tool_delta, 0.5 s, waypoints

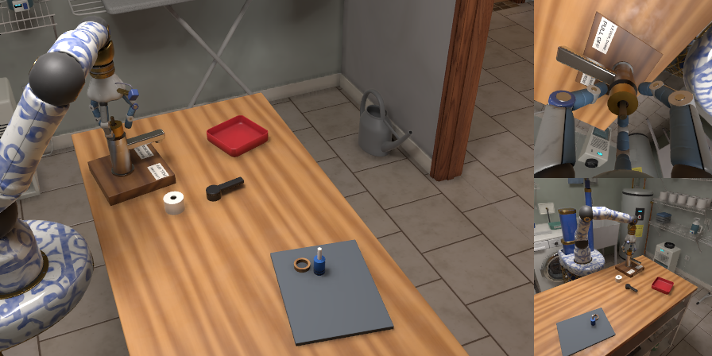R -409 843 1344, 1 100 -1, -88 0 -47, 52, tips 0 -34 147, 29 16 146, -30 17 147. Base. Camera 1847, -2 60 80, 100 3 0

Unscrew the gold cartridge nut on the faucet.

R500500499500500630501t500500500i500500500m499500500 B500500500
